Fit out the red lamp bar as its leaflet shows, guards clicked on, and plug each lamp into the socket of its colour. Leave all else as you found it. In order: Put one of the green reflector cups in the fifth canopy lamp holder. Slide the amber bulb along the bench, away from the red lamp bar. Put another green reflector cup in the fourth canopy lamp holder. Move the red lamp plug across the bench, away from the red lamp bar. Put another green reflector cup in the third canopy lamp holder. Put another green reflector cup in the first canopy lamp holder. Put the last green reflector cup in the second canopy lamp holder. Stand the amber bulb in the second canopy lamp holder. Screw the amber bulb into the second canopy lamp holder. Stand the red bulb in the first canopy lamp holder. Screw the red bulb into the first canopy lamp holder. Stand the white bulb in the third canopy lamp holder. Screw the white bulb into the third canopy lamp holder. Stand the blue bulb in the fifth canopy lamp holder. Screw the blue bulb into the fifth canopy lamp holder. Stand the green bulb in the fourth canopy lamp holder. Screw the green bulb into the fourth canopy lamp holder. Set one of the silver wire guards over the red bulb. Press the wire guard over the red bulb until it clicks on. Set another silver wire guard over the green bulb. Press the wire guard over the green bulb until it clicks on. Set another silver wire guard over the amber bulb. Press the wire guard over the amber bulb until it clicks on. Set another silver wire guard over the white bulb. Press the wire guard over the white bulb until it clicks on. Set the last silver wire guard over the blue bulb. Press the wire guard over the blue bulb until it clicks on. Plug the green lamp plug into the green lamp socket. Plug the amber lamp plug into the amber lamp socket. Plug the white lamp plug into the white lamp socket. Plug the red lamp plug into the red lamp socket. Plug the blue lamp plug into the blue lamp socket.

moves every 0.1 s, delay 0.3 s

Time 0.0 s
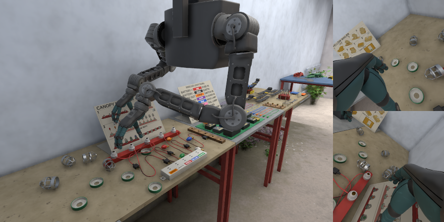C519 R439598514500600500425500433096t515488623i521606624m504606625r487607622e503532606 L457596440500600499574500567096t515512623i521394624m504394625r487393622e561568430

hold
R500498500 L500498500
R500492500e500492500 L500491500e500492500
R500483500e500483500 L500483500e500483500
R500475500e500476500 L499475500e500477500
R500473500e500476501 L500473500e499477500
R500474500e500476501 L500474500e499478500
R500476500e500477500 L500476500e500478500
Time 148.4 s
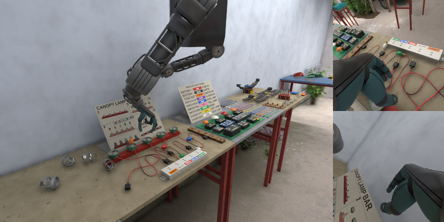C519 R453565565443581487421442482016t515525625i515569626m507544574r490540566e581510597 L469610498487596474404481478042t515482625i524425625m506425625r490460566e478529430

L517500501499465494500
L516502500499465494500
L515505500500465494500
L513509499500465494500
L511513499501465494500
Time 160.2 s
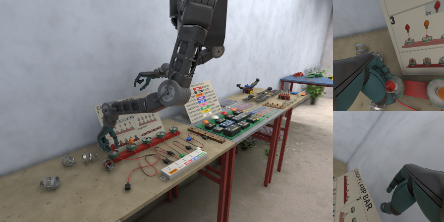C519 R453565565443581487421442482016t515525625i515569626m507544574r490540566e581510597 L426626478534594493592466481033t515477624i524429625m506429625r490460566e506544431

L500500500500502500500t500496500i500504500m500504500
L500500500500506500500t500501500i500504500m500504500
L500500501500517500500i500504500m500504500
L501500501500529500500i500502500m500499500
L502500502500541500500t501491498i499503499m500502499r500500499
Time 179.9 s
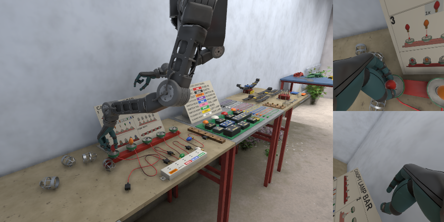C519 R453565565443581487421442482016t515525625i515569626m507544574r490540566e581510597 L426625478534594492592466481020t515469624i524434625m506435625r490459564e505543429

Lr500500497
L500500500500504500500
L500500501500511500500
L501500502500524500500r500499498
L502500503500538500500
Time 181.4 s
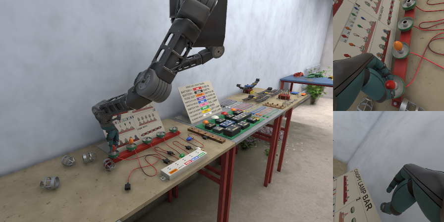C519 R452565565443581487421442482016t515525625i515569626m507544574r490540566e581510597 L426625478492594466482465408019t514469624i524435625m505436625r489457556e487535423

L506500495499557499500
L505500494499557499500
L505500493499556499500
L504500493499554499500t505476491
L503500493499546499500
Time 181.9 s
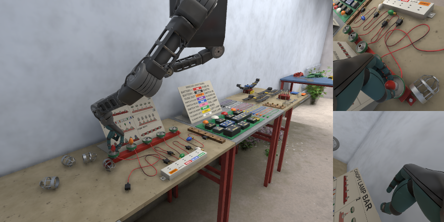C519 R452565565443581487421442482016t515525625i515569626m507544574r490540566e581510597 L426625479467594488413465464019t514470624i524436625m505436625r489457556e479530428

L503500494499534499500t502475490i498510497m501508496e493493499
L502500495499520500500
hold
L502501495498502500500t497475491m500506498
hold
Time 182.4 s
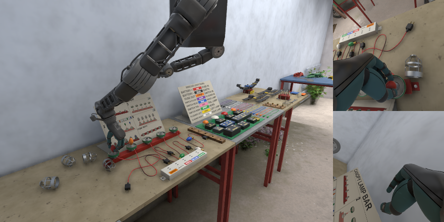C519 R452565565443581487421442482016t515525625i515569626m507544574r490540566e581510597 L426625479468594514413465534017t520470624i524437625m505439624r489457556e475527429

Lt495475490
L502501496499501500500
L502501495499505500500
L502501495499509500500
L502501495499517500500t494475490i499509497
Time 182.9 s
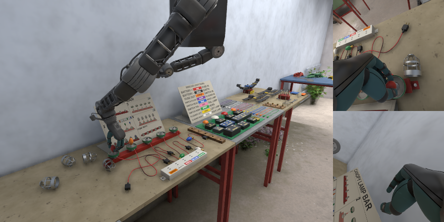C519 R452565565443581487421442482016t515525625i515569626m507544574r490540566e581510597 L426625479469594515414466538017t519470624i524437625m505439624r489457556e474526430

L502501495499522500500
L502501495499521500500
L502501495499515501500t493476491m501505498
L502501495499508501500
Lt491476490
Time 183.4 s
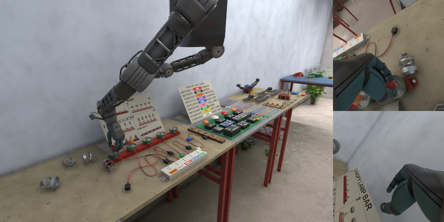C519 R452565565443581487421442482016t515525625i515569626m507544574r490540566e581510597 L426625479473594522426466558017t520470624i524437625m505440624r489457556e473525429

L502500496499501500500
hold
Lt490475490
Lt494487496i499504499m500502499
Lt501500500i500500501m500501500
Lt500502500i500498500m500498500
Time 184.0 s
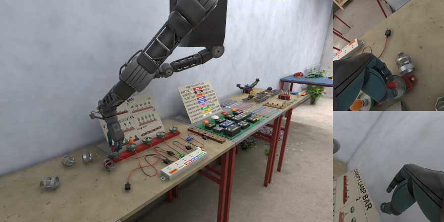C519 R452565565443581487421442482016t515525625i515569626m507544574r490540566e581510597 L426625478475594524432465565017t520470624i524437625m505440624r489457556e473525428

Lt500503500i500496500m500495500
Lt498508500i500489500m500486501r500501502
Lt496509499m501487501r500501505
Lt495508499i500493500
Lt496503499i500497500r501501506
Lt498499500r501501505
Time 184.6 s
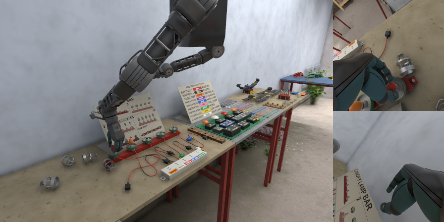C519 R453565565443581487421442482016t515525625i515569626m507544574r490540566e581510597 L427625477475594524433466565028t520477625i524433625m505434624r489457556e473525428

Lr501501505
hold
L500498500
L500495500
L500490500
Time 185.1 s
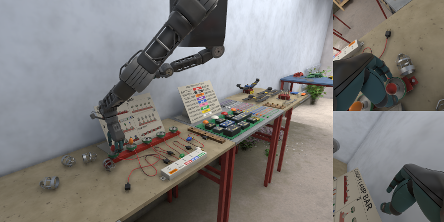C519 R453565565443581487421442482016t515525625i515569626m507544574r490540566e581510597 L427625477475594524433466565042t515482624i524425625m506425625r490459565e473525428

L500486500
L500482500499499500500
L500479500498496500500
L500477501497493501500
L500478501496490501500
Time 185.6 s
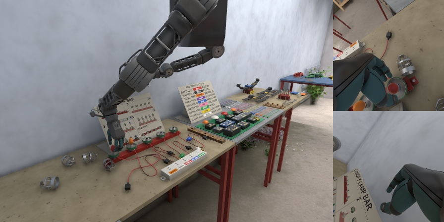C519 R453565565443581487421442482016t515525625i515569626m507544574r490540566e581510597 L427621477475594524433466566042t515482624i524425625m506425625r490460566e473524425

L500480502495489501500
L500484501495490500500
L500489501496492500500
L500494501497495500500
hold
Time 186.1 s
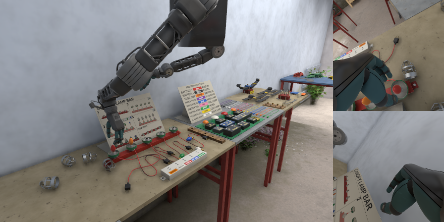C519 R453565565443581487421442482016t515525625i515569626m507544574r490540566e581510597 L427611477471595515425468558042t515482624i524425625m506425625r490460566e471522422

hold
hold
hold
B493494500
B481484500
B468473500
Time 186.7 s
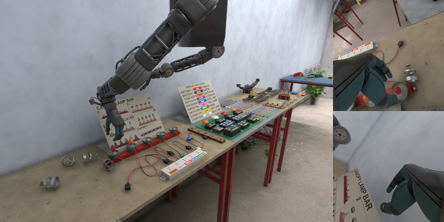C519 R453565565443581487421442482016t515525625i515569626m507544574r490540566e581510597 L427608477471595509421471554042t515482624i524425625m506425625r490460566e470522424

B461468501
B461468501
B468473501
B480483500
hold
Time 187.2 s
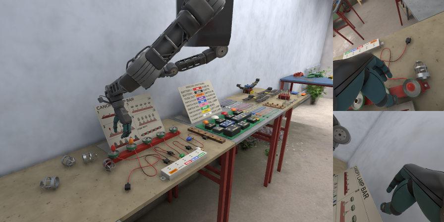C519 R463565574443581487421442482016t515525625i515569626m507544574r490540566e591510606 L437608487471595509421471554042t515482624i524425625m506425625r490460566e481522433

hold
L498499498
hold
hold
hold
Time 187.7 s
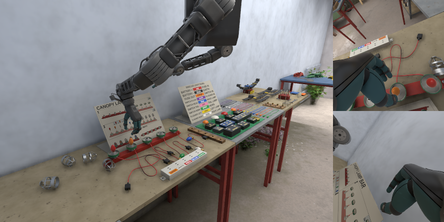C519 R471565582443581487421442482016t515525625i515569626m507544574r490540566e600510614 L446608494470595508421471554042t515482624i524425625m506425625r490460566e490522441

L505499500499498500500
L512498501498496500500
L522497502496492500500
L531496502494488500500
L543495503492484499500
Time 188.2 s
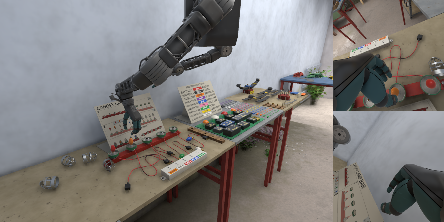C519 R471565581443581487421442482016t515525625i515569626m507544574r490540566e600510614 L447607494470595507420471552042t515482624i524425625m506425625r490460566e489522440

L552496503491480499500
L557497504490478498500
L558498504490477497500
L558499505490477496500
L558500504490477496500
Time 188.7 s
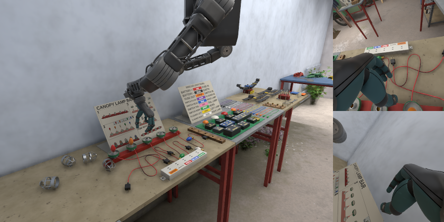C519 R471565582443581487421442482016t515525625i515569626m507544574r490540566e600510614 L466606495472595489409477533042t515482624i524425625m506425625r490460566e495526438

L559500504490476495500
L558500504491476494500e522512496
L556504503492476494500e518508494
L552509502492477493500
L548517502493478493500
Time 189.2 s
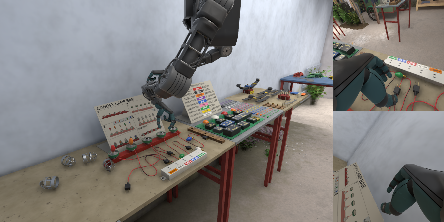C519 R471565581443581487421442482016t515525625i515569626m507544574r490540566e600510614 L496605497488593464401487497042t515482624i524425625m506425625r490460566e507534438

L542526502494479493500
L535535502495480494500
L528541501496482494500
L522540501497485495500
L516534500498488496500
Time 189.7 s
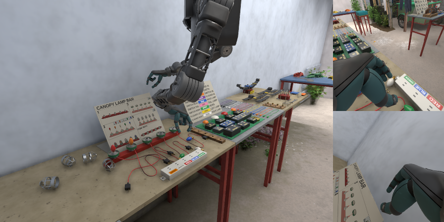C519 R471565582443581487421442482016t515525625i515569626m507544574r490540566e600510614 L522613498515587454408495461042t515482624i524425625m506425625r490460566e518539436

L511525500499492498500e513506509
L507516500499495499500
L504508500500497499500
hold
hold
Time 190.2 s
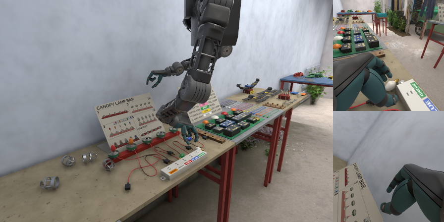C519 R471565581443581487421442482016t515525625i515569626m507544574r490540566e600510614 L531630498531584455419499442042t515482624i524425625m506425625r490460566e526543441

hold
L504502502500499501500t500496500i500503500m500503500
L508506504500498501500t500494500r500500499
L514512505501497501500t500497500r499500500
L515516506501497501500t500492499i500504500m500504499r500500499
L514519502t500501500i500501500m501500500r500500501
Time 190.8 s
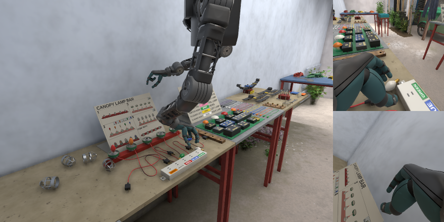C519 R471565581443581487421442482016t515525625i515569626m507544574r490540566e600510614 L532631498533583456420500440041t515481624i524426625m506426625r490460566e528544442

L509518500501499500500m500499500
L504515498501499500500i500498500
L502509498
L501505499
hold
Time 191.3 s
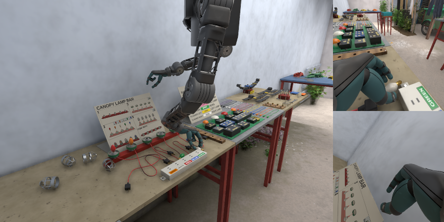C519 R471565582443581487421442482016t515525625i515569626m507544574r490540566e600510614 L539639500534584458422500437033t515477624i524429625m507429625r490460566e531545445

hold
hold
Lt500488500i500511500m500511500
hold
Lt500495500i500505500m500505500
Lt501496498i499501499m500500499r500500499
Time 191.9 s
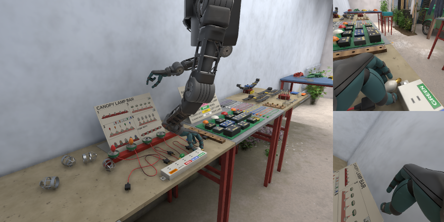C519 R471565581443581487421442482016t515525625i515569626m507544574r490540566e600510614 L539642500534584458423500437036t515478624i524428625m506428625r490460566e532545446

Lt501490497i499503498m500501498r500500497
Lt501488496i499505498m500504498
Lt501490498r500500497
Li499506499m500505499r500500497
Lr500500497
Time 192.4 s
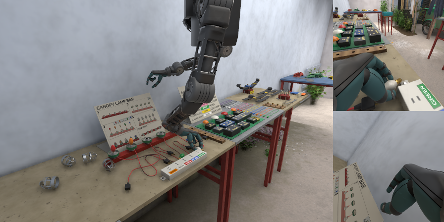C519 R471565581443581487421442482016t515525625i515569626m507544574r490540566e600510614 L539642500534584458423500437021t515470624i524434625m506434625r490460565e532545446

Lt501490498m500505499r500500497
Lt501489497i499507498m500506498r500500497
hold
Lr500499497
hold
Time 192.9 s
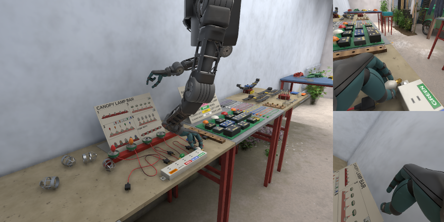C519 R471565581443581487421442482016t515525625i515569626m507544574r490540566e600510614 L539642500534584458423500437020t515470624i524435625m506435625r490460561e532545446

L500498500
L500495500i499506499r500499499
L500490499
L499486499500500501500
L496481500501499503500
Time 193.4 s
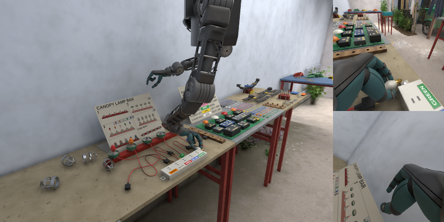C519 R471565581443581487421442482016t515525625i515569626m507544574r490540566e600510614 L539642500534584458423500437019t515470624i524436625m507435625r490459557e532545446

L492476502503497505500
L486472503506495509500
L479470504509493514500
L471471506511491519500
L465472507512488523500
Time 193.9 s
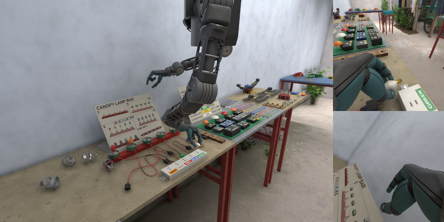C519 R471565582443581487421442482016t515525625i515569626m507544574r490540566e600510614 L538634500531586460424498435019t515470624i524436626m507435625r490458556e533544439

L461476509511486526500t502488496i499506498r499499499
L460480509510485528500t502487496i499507498m499506498
L457485511508484529500t502485496m499507498
L455488512507484529500t502485495i499508497
L454492513506483530500t502484495i499509497m500508497
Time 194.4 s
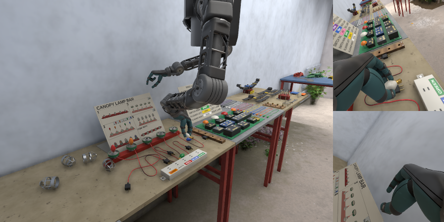C519 R471565581443581487421442482016t515525625i515569626m507544574r490540566e600510614 L522620504504598480439486422019t515470624i524436626m507435625r490458556e537539421

L453494513504482530500
L453498514502480530500
L452501515501479530500
L454505515500479530500
L456507514498480528500
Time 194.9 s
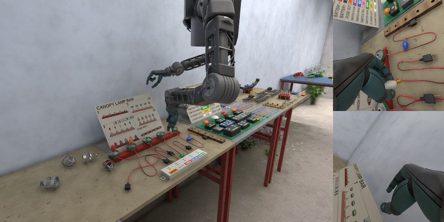C519 R471565581443581487421442482016t515525625i515569626m507544574r490540566e600510614 L497614509460590484475473407018t515469624i524436625m506436625r489457555e545538418

L462509513497482524500
L469509511497485520500
L478509507498489515500
L486507505499493510500
L493504503499496505500
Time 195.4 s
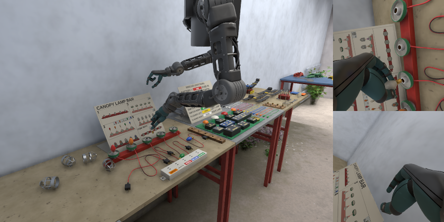C519 R471565582443581487421442482016t515525625i515569626m507544574r490540566e600510614 L473614514431563464521470407018t515469624i524436625m506436625r489457555e560544440

hold
hold
hold
L501501499500503500500
L501502498501507500500
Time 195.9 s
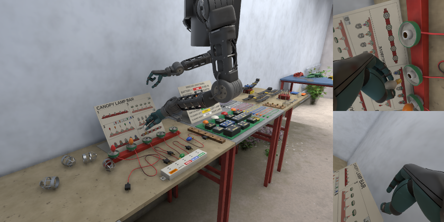C519 R471565582443581487421442482016t515525625i515569626m507544574r490540566e600510614 L467616516427551454537473411018t515469624i524436625m506436625r489457555e561546453

L502503496501512501500
L503505495502517502500
L504507494502520503500
L504508494503521502500
L503510496502517502500
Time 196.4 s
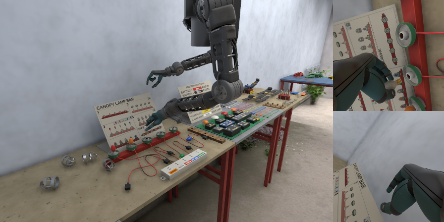C519 R471565582443581487421442482016t515525625i515569626m507544574r490540566e600510614 L467617516422551464526474407018t515469624i524436625m506436625r489457555e560545448

L501512497502512501500
L501514499501507500500
L500513499
L500509500
L501506501
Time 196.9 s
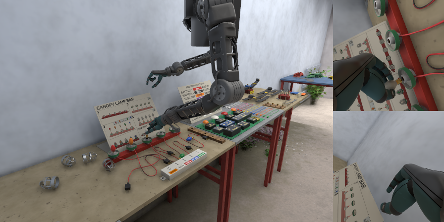C519 R471565582443581487421442482016t515525625i515569626m507544574r490540566e600510614 L468622515414549489500478402018t515469624i524436625m506436625r489457555e556544436

hold
L500501499
hold
Lt503484495
hold
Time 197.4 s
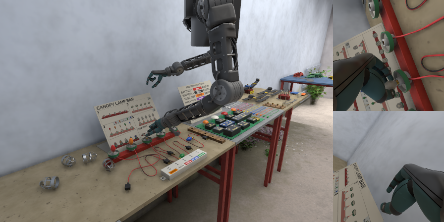C519 R471565582443581487421442482016t515525625i515569626m507544574r490540566e600510614 L468625515414549490498478402018t515469624i524436625m506436625r489457555e557545439

Lt502492498i499504499m500504499
Lt499500500i500501500m500501500
Lt500502500i500498500m500498500
Lt500504500i500496500m500496500
Lt500509500i500492500m500492500r500501503
Li500492500m500491500r500501505
Lt501506500i500495500m500495500
Lm500499500r501501505
Lr501501505
hold
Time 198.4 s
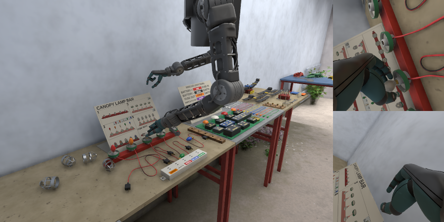C519 R471565581443581487421442482016t515525625i515569626m507544574r490540566e600510614 L468626514414550490498478403034t514477624i524428625m506427625r489458558e557544439

L499500501500498499500r500501503
L499500501499495496500r500501502
L498499502498489491500
L497498502496482485500
L496499504496476479500
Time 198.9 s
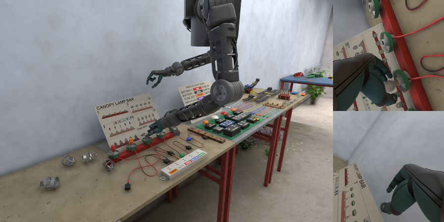C519 R471565581443581487421442482016t515525625i515569626m507544574r490540566e600510614 L468626514414550489499478403038t515480624i524427625m506426625r490459565e557545439

L495498505498471474500
L494498504502468471500
L493498502505467471500
L493499501508466472500
L493499500511466473500e485500525
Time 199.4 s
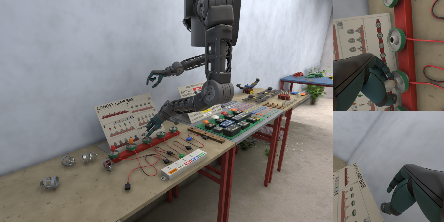C519 R471565581443581487421442482016t515525625i515569626m507544574r490540566e600510614 L467626515439570462524471407038t515480624i524427625m506426625r490460566e548546443

L494499499514468476500e477498508
L494499497514471480500e477498494
L495500496512476485500e480498489
L497500498509483490500e489499491
L499500499506491495500
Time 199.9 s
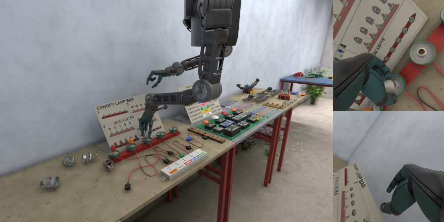C519 R471565582443581487421442482016t515525625i515569626m507544574r490540566e600510614 L467626516503591460557465426038t515480624i524427625m506426625r490460566e540547456

hold
hold
L500500500
hold
Lt500496500i500505500m500505500
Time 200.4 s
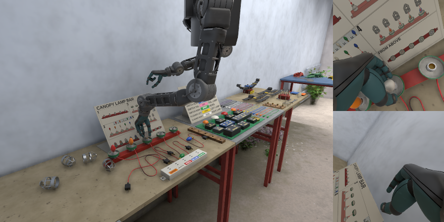C519 R471565581443581487421442482016t515525625i515569626m507544574r490540566e600510614 L466626515526594477570465437038t515480624i524427625m506426625r490460566e535546453

L500500500500499500500
L500499501t500496500m500505500
Lt500497500i500505500m500505500
Lt500497500i500505500m500505500
Lt500497500m500505500
Lt499497500i500505500m500505500
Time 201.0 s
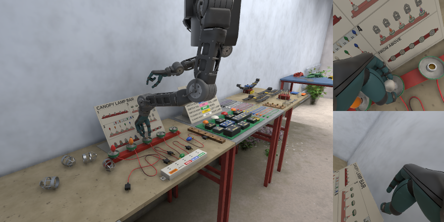C519 R471565581443581487421442482016t515525625i515569626m507544574r490540566e600510614 L466626515526594477570466438029t515476624i524431625m506432625r490460566e535546453

L500500500500502500500t499496500i500505500m500505500
L500500500500506500500m500500499
L501500500500517500500t500497499i499501499m500503498
L502500501500529500500t501489497i498504498m500506497r500500498
L503500501500541500500t502487496i498506498m500508497r500500497
